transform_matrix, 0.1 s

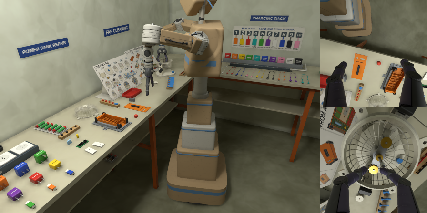R 392 -572 972, 0 -1 -100, -98 -19 0, 29, tips 0 -23 146, 0 22 146. L 315 277 1049, 1 0 -100, 0 100 0, 126, tips 0 75 146, 0 -74 147. Base. Camera -13 1544 1587, 18 -87 -46, -98 -19 -4
right matrix: 0.186 -0.983 0.001 0.392 -0.983 -0.186 -0.005 -0.572 0.005 0.000 -1.000 0.972; gripper: 0.029; thumb: 0.000 -0.023 0.146; index: 0.000 0.022 0.146
left matrix: -1.000 0.001 0.006 0.315 0.001 1.000 -0.002 0.277 -0.006 -0.002 -1.000 1.049; gripper: 0.126; thumb: 0.000 0.075 0.146; index: 0.000 -0.074 0.147
base: 0.000 0.000 0.000

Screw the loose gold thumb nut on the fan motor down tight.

right matrix: 0.173 -0.985 0.004 0.392 -0.985 -0.173 0.005 -0.572 -0.004 -0.004 -1.000 0.969; gripper: 0.021; thumb: 0.000 -0.020 0.145; index: 0.000 0.018 0.145
left matrix: -1.000 0.001 0.006 0.315 0.001 1.000 -0.003 0.277 -0.006 -0.003 -1.000 1.049
